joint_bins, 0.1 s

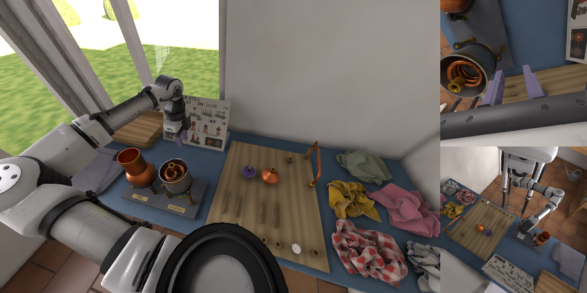R joints -76 102 83 108 -103 -93 71, 676 166 269, 0 0 -100, 97 -24 0, 32. Torso joints 670. Base. Camera 249 2 701, 68 2 -74, 3 -100 0

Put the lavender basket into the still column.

137 127 131 131 130 131 117 75 128 128 128 128
